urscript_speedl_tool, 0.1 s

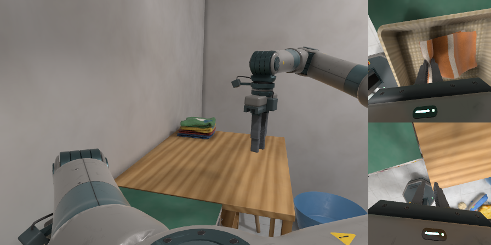R 237 282 831, 0 100 0, 66 0 75, 28. L -164 438 396, -3 100 1, -93 -4 37, 12. Base. Camera 1254, 0 24 97, 100 -1 0

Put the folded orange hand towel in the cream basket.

speedl(in_tool([0.000, 0.000, 0.000, 0.00, 0.00, 0.00]), a=5) # right
rq_move(199) # right
speedl(in_tool([0.007, -0.031, 0.019, 0.12, -0.02, -0.05]), a=5) # left
rq_move(241) # left
set_base([0.000, 0.000, 0.00])
